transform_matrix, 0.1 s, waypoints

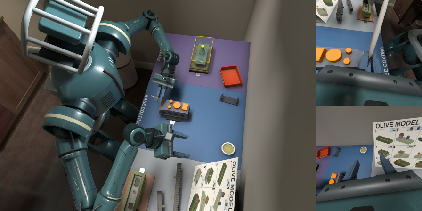R 458 -172 1070, 74 19 -64, 24 -97 -1, 60. L 282 91 911, -15 -82 -55, -98 18 0, 10. Base. Camera 499 -440 1849, -20 46 -87, 97 24 -9
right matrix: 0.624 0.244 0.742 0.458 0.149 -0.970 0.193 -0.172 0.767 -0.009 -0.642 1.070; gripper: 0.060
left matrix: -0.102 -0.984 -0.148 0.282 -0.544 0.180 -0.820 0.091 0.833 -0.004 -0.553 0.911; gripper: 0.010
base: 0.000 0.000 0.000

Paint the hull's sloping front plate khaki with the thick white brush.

right matrix: 0.631 0.236 0.739 0.458 0.144 -0.972 0.188 -0.172 0.763 -0.012 -0.647 1.071
left matrix: -0.102 -0.985 -0.140 0.283 -0.546 0.173 -0.820 0.098 0.832 -0.007 -0.555 0.909; gripper: 0.000
base: 0.001 -0.001 0.000
